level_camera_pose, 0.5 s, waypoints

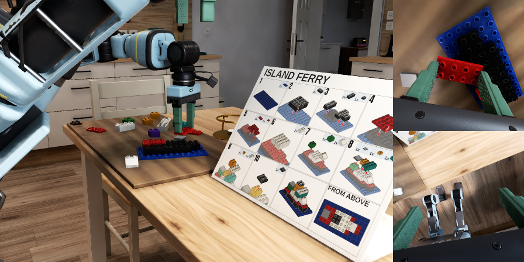R -5 -29 665, 0 100 0, 35 0 -94, 110. L -34 261 1082, 1 100 0, -49 1 -87, 57. Base. Camera 341, 0 25 97, 100 0 0
R499493416500600500535500406110 L491565520501600500451501413057 B500500500

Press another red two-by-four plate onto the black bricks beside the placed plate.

L474564504501600500406500465045
